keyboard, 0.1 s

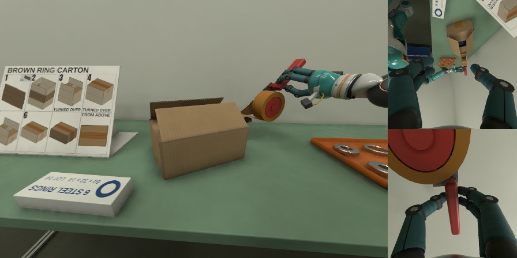R 319 21 490, -38 -2 92, -64 -72 -28, 15, tips 0 -17 145, 12 15 146, -12 16 146. L -287 -167 208, 64 74 19, -14 -13 98, 70, tips 0 44 145, 12 -43 146, -12 -43 147. Base. Head -8 22. Camera 232, 0 38 93, 100 0 0

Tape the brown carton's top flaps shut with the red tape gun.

R> r1 x15 index 0 0 1 middle 0 -1 -1 L> r1
